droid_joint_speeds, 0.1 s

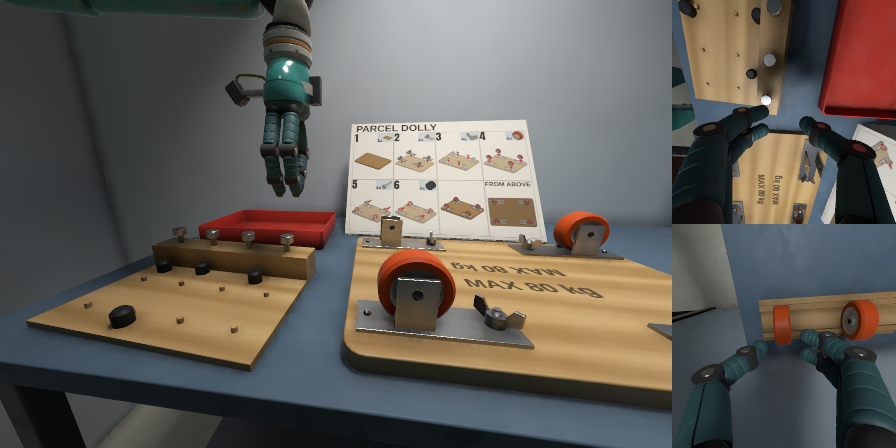R joints 87 109 -80 58 114 -84 -29, 381 -718 109, 1 0 -100, 100 -2 1, 36, tips 0 -27 146, 12 26 147, -12 26 147. L joints 113 57 -70 98 -81 96 68, 509 115 134, 0 1 -100, 100 1 0, 34, tips 0 26 146, 12 -25 147, -12 -25 147. Torso joints 402. Base. Camera 191 12 158, 96 12 -25, 13 -99 0

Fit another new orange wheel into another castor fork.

[0.00, 0.00, 0.00, 0.00, 0.00, 0.00, 0.00, 0.72, 0.000, 0.000, 0.000, 0.000, 0.000, 0.000, 0.000, 0.000, 0.000, 0.00, 0.00, 0.00, 0.00, 0.00, 0.00, 0.00, 0.73, 0.000, 0.000, 0.000, 0.000, 0.000, 0.000, 0.000, 0.000, 0.000, 0.000, 0.000, 0.000, 0.00]
